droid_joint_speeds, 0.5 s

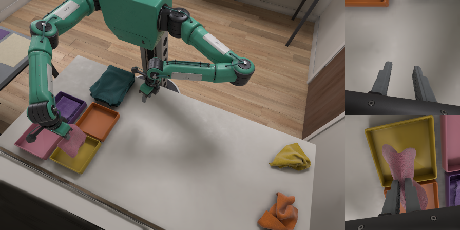R joints 98 -3 -111 39 -68 83 -140, 767 6 189, 0 0 -100, -1 -100 0, 9. L joints 85 68 -85 137 85 -78 -30, 426 234 183, 14 -20 -97, -98 14 -17, 35. Torso joints 609. Base. Camera 938 562 1049, -47 -17 -86, -40 92 4

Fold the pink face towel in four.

[-0.09, 0.00, 0.01, -0.09, -0.02, -0.08, -0.07, 0.94, 0.00, 0.00, 0.00, 0.00, 0.00, 0.00, 0.00, 0.69, 0.000, 0.000, 0.000, 0.000]
